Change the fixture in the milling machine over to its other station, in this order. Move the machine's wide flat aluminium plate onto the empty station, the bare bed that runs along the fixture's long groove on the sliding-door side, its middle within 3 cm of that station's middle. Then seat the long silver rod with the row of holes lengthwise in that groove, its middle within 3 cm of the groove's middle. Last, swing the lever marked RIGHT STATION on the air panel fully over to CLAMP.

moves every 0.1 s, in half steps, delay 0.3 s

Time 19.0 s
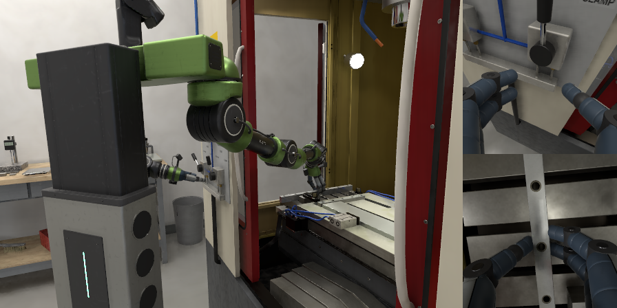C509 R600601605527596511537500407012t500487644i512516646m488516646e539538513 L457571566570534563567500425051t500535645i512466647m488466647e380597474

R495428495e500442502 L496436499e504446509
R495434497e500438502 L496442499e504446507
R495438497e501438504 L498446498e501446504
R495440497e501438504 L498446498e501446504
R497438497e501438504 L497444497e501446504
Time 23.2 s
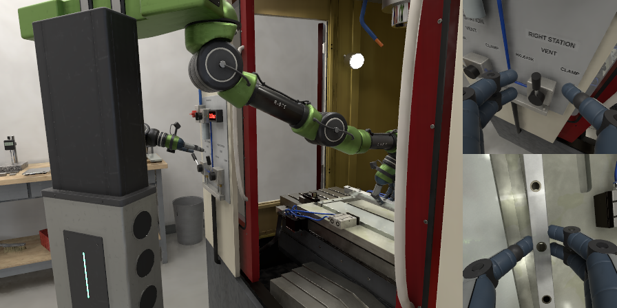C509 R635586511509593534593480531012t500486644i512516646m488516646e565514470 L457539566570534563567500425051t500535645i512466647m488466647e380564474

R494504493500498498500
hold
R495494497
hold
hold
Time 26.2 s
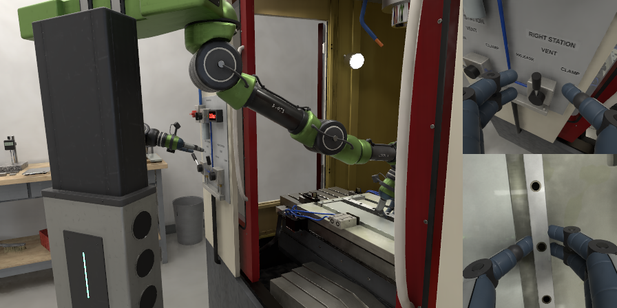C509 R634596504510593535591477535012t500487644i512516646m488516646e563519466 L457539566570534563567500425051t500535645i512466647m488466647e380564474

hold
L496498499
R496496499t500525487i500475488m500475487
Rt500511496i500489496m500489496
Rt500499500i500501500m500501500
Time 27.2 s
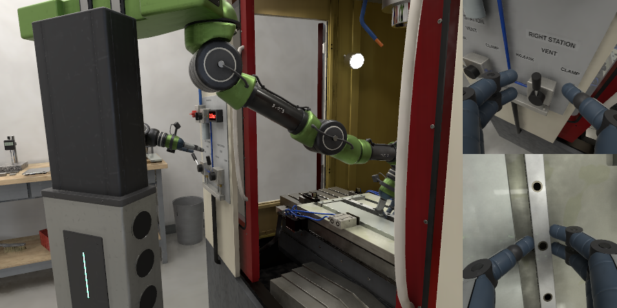C509 R634596504511593535591477535017t500485644i512520647m488519647e563519466 L457539566570534563567500425051t500535645i512466647m488466647e380564474

R493500497t500490502m500502500
Rt500489502m500501500
R493502497t500489502i500499500m500499500
R495502497t500488503i500499500m500499500
R498502498502500500500t500489503
R498498500504500491500t500489503
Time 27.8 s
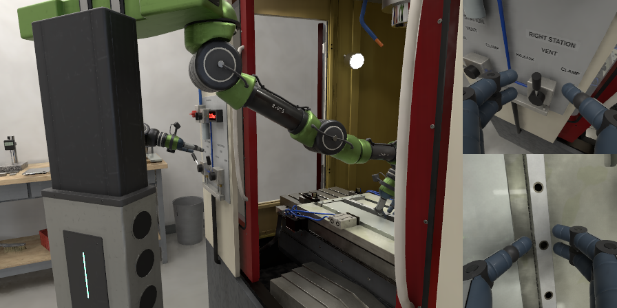C509 R634595504511593535591476534024t500482644i512523646m488523646e563519466 L457539566570534563567500425051t500535645i512466647m488466647e380564474

R494494501506502482500t500489502
R489486505510504473500t500491502
R483478508513506466500
R478468519512514464500
R475460534508526472500t500497501
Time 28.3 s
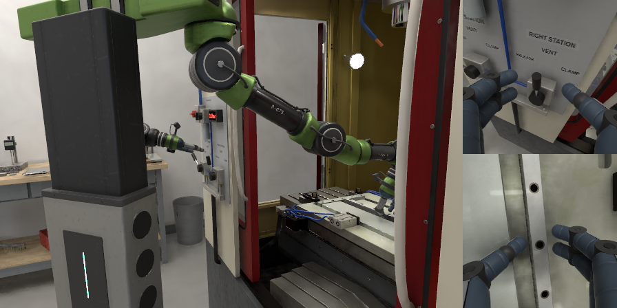C509 R635594504514592537590472534029t500476645i512522646m488522646e561523466 L457539566570534563567500425051t500535645i512466647m488466647e380564474

R475454551505536478500t500501500
R477450561503542485500t500506499
R478450565501544487500t500507498
R480450564502546489500
R480450566502546491500t500503499
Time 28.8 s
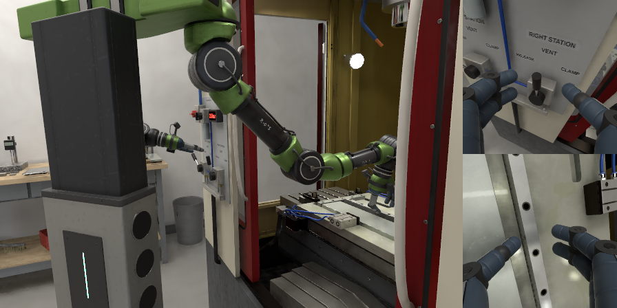C509 R633588509537584538586453521035t500469647i512522646m488522646e546541464 L457539566570534563567500425051t500535645i512466647m488466647e380564474

R478450565502546491500
R480454558503540493500
R484464545503532493500
R488476529501520496500
R493486516
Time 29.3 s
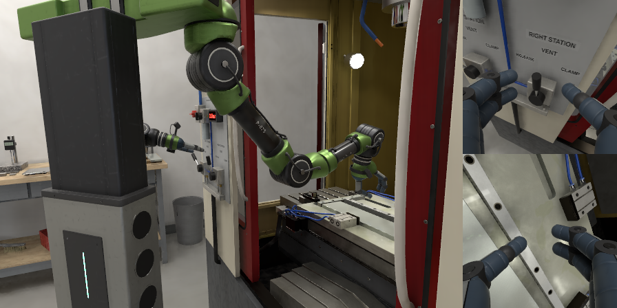C509 R630578522553581524584446493029t500476645i512522646m488522646e539544470 L457539566570534563567500425051t500535645i512466647m488466647e380564474

hold
hold
hold
hold
hold
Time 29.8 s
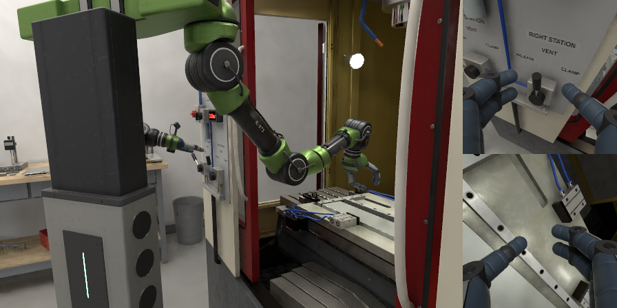C509 R628574528559579516581444481028t500476645i512522646m488522646e538543474 L457539566570534563567500425051t500535645i512466647m488466647e380564474

R498500498
R498500500
hold
hold
R498498498
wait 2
L503506503498500502500
L512516509497500505500
L528532522494502508500
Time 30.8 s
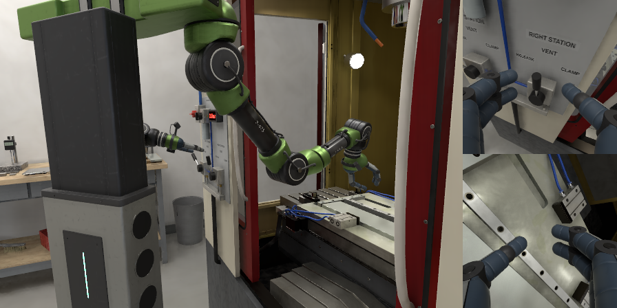C509 R628574529559579516581444481028t500476645i512522646m488522646e538543474 L457539566570534563567500425051t500535645i512466647m488466647e380564474

L541548534490502510500
L551560544487500515500
L557564544485500516500
L555554533489500515500
L546542514494500512500
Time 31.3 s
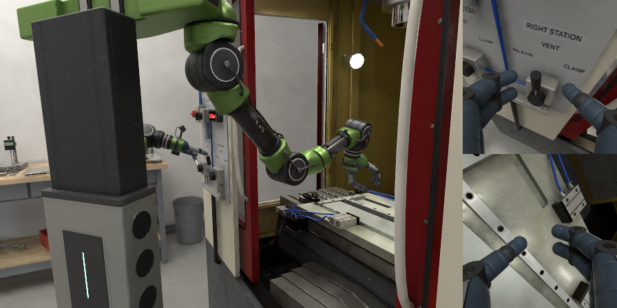C509 R628574529559579516581444481028t500476645i512522646m488522646e538543474 L462545570569540561566500425051t500535645i512466647m488466647e381564479

L535526490505500511500
L525516474515500511500
L516512463523500511500
L513514460529502512500
L513520458531502511500m500504499
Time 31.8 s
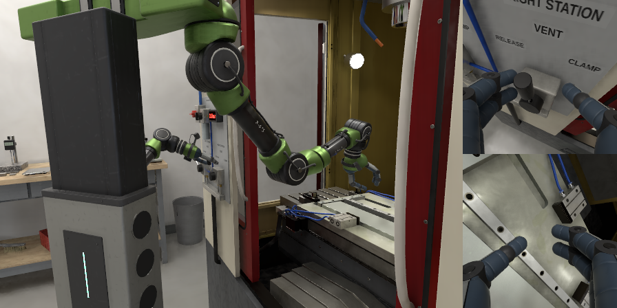C509 R628574529559579516581444481028t500476645i512522646m488522646e538543474 L472555574564549559566504425051t500535645i512466647m488466647e385565488

L513524458534502513500i500503499m500505499
L512528460534500513500i500503499m500506499
L510530463534500513500i500503499m500507499
L507528470527500510500i500501500m500508499
L505524476522500507500
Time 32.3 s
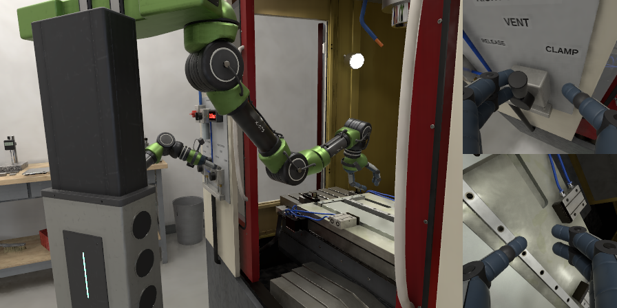C509 R628574529559579516581444481028t500476645i512522646m488522646e538543474 L475558567560541568565525428054t500535645i512465647m488462647e379565481

L501516487513500505500i500499501m500506500
hold
Lm500509500
L499502496
Lm500511499
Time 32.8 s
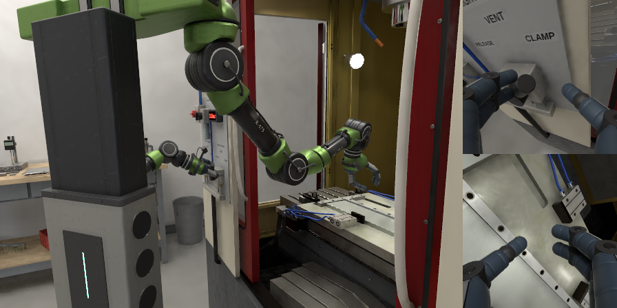C509 R628574529559579516581444481028t500476645i512522646m488522646e538543474 L477562562558532575563541434053t500535645i512466647m488463647e373564477

hold
L498498502496502499500m500512499
L494494508493502495500m500513498
L481482508484500493500
L463470500475500489500m500512498
L446458488470500486500
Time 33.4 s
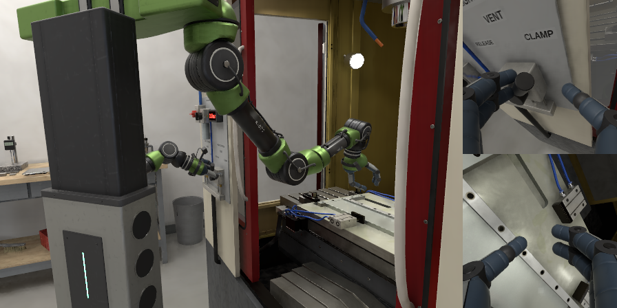C509 R628574529559579516581444481028t500476645i512522646m488522646e538543474 L477563562558532575563541434053t500535645i512466647m488463647e372563477

L433454474468500487500m500500501
L434458470473500488500m500493501
L447468473477500491500m500492501
L465478481486500493500m500493500
hold
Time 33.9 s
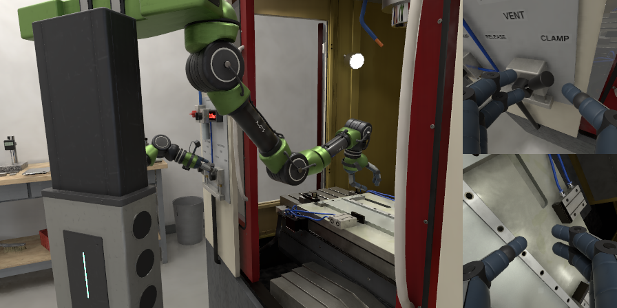C509 R629574529559579516581444481028t500476645i512522646m488522646e538543474 L470557562560540569565526428047t500535645i512466647m488475645e373563474

hold
L496498499
hold
hold
hold
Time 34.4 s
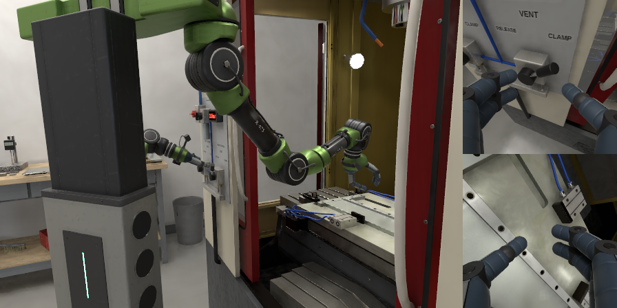C509 R628574529559579516581444481028t500476645i512522646m488522646e538543474 L463553558562544565566516426052t500535645i512466647m488466646e373562470

hold
hold
hold
hold
hold
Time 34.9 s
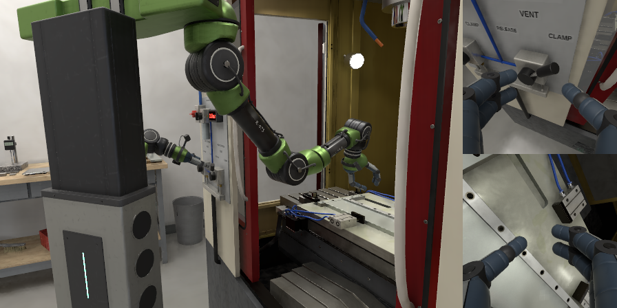C509 R628574529559579516581444481028t500476645i512522646m488522646e538543474 L463553558562544565566516426052t500535645i512466647m488466646e373562470

hold
hold
hold
hold
hold
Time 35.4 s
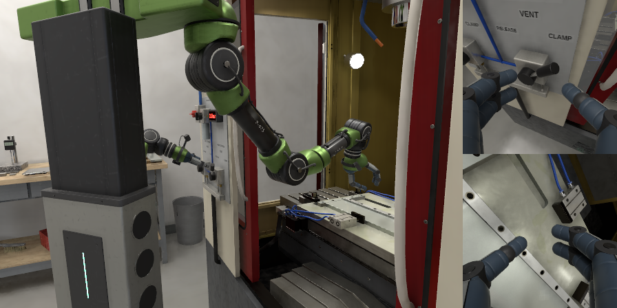C509 R628574529559579516581444481028t500476645i512522646m488522646e538543474 L463553558562544565566516426052t500535645i512466647m488466646e373562470

done
